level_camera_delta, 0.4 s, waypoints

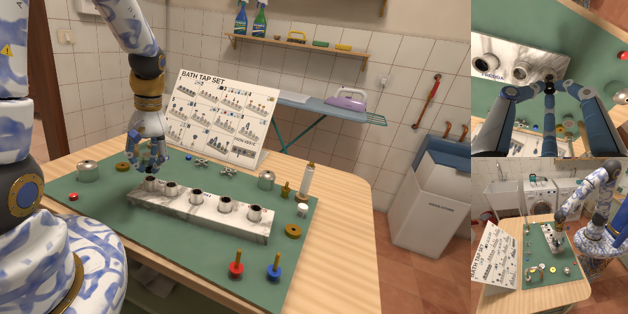R -173 333 575, 0 100 0, -85 0 52, 17, tips 0 -16 147, 15 9 147, -13 8 147. Base. Camera 440, 6 44 90, 99 -13 0

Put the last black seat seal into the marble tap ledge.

R499522499500500500485t500503499i496497498m502498499
